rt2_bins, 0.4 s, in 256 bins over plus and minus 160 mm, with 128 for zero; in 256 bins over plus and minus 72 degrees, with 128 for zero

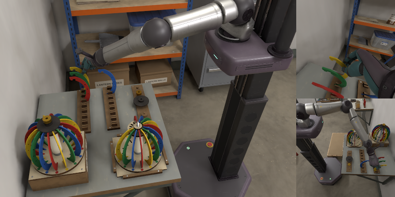R 688 -243 141, 50 -7 -86, -4 -100 6, 0, tips 15 41 124, 23 55 125, 6 55 125, -10 38 59, -21 40 54. Base. Camera 593 923 991, -15 -72 -67, -98 19 1

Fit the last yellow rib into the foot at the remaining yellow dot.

0 128 128 140 128 128 128 255 128 128 128 128 128 128 128 128 128 128 128 128 128 128 128 128 128 128
